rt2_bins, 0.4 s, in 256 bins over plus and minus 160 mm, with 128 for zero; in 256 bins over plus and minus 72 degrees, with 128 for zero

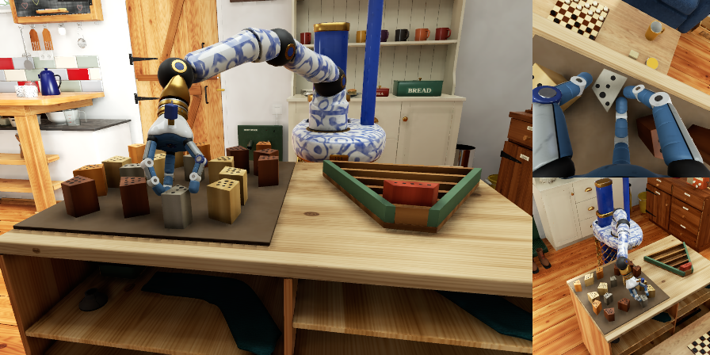R 761 -296 74, 59 11 -80, -3 -99 -16, 35, tips 0 -54 147, 10 6 147, -10 6 146. Base. Camera 1318 -7 285, -94 -17 -30, -17 99 -2

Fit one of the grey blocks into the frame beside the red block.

0 129 131 124 128 128 128 191 128 128 128 128 128 128 128 128 128 128 128 128
